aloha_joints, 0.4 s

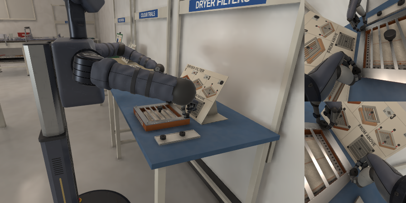R joints 78 34 -97 99 49 -52 52, 570 -60 918, 0 1 -100, 89 46 0, 12, tips 12 28 124, 15 66 125, 7 45 63, -10 43 56, -22 42 51. L joints 89 46 -112 90 105 -33 -25, 572 169 917, 0 1 -100, -52 85 1, 12, tips 20 -28 124, 15 -65 125, 7 -45 63, -10 -43 56, -22 -42 51. Torso joints 740. Base. Camera 35 -962 1388, 32 88 -36, 94 -34 0
[1.560, 0.808, -1.952, 1.577, 1.831, -0.573, -0.431, 0.12, 0.020, -0.028, 0.124, 0.015, -0.065, 0.125, 0.007, -0.045, 0.063, -0.010, -0.043, 0.056, -0.022, -0.042, 0.051, 1.365, 0.593, -1.695, 1.729, 0.853, -0.900, 0.915, 0.12, 0.012, 0.028, 0.124, 0.015, 0.066, 0.125, 0.007, 0.045, 0.063, -0.010, 0.043, 0.056, -0.022, 0.042, 0.051, 0.740, 0.000, 0.000, 0.000]

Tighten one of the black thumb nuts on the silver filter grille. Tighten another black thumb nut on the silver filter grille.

[1.349, 0.687, -1.610, 1.242, 2.098, -1.088, -1.285, 0.00, 0.017, -0.056, 0.114, 0.019, -0.039, 0.115, 0.007, -0.045, 0.063, -0.010, -0.043, 0.056, -0.022, -0.042, 0.051, 1.290, 0.451, -1.618, 1.718, 0.645, -1.381, 1.535, 0.00, 0.020, 0.054, 0.115, 0.019, 0.040, 0.116, 0.007, 0.045, 0.063, -0.010, 0.043, 0.056, -0.022, 0.042, 0.051, 0.742, 0.000, 0.000, 0.000]
